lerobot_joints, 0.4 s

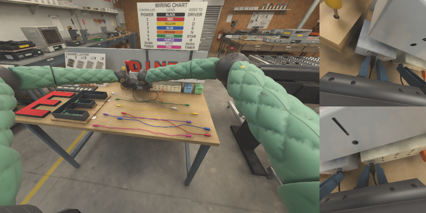R joints 100 0 -112 74 -117 59 -91, 960 239 910, 64 7 -76, 0 -100 -8, 21. L joints 102 54 -115 95 -109 36 -121, 958 353 910, 64 -20 -74, 0 -97 26, 21. Torso joints 600. Base. Head 8 38. Camera 152 18 1370, 77 11 -63, 14 -99 0
{"right_j1.pos": 99.5, "right_j2.pos": 0.4, "right_j3.pos": -112.2, "right_j4.pos": 73.5, "right_j5.pos": -116.8, "right_j6.pos": 58.6, "right_j7.pos": -90.9, "right_grip.pos": 19, "left_j1.pos": 102.1, "left_j2.pos": 54.0, "left_j3.pos": -114.9, "left_j4.pos": 94.9, "left_j5.pos": -109.2, "left_j6.pos": 36.5, "left_j7.pos": -120.8, "left_grip.pos": 19, "t1.pos": 599.6, "forward.pos": 0.0, "left.pos": 0.0, "turn_left.pos": 0.0, "pan.pos": 8.1, "tilt.pos": 38.1}

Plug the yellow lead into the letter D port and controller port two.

{"right_j1.pos": 103.2, "right_j2.pos": 2.7, "right_j3.pos": -111.0, "right_j4.pos": 80.8, "right_j5.pos": -116.3, "right_j6.pos": 62.0, "right_j7.pos": -87.7, "right_grip.pos": 19, "left_j1.pos": 105.6, "left_j2.pos": 58.3, "left_j3.pos": -114.4, "left_j4.pos": 100.8, "left_j5.pos": -109.4, "left_j6.pos": 40.4, "left_j7.pos": -120.0, "left_grip.pos": 19, "t1.pos": 601.0, "forward.pos": -0.4, "left.pos": 0.0, "turn_left.pos": 0.1, "pan.pos": 8.1, "tilt.pos": 38.1}
